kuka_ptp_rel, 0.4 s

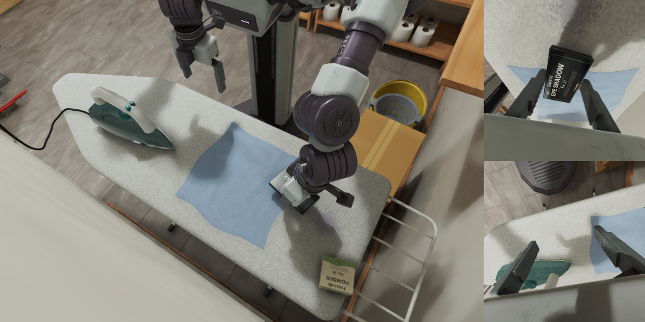R joints 136 -3 -107 109 -55 37 -152, 371 72 1011, 0 0 -100, 0 100 0, 104. L joints -43 141 9 87 -38 48 26, 503 418 926, -6 -21 -98, 96 -27 0, 62. Torso joints 633. Camera 755 497 1567, -35 -32 -88, -53 84 -9

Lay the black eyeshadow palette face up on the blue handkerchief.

L: PTP_REL {A1 -6.81, A2 4.67, A3 13.12, A4 0.26, A5 -0.15, A6 -4.81, A7 20.30}
L: GRIP(52.0)
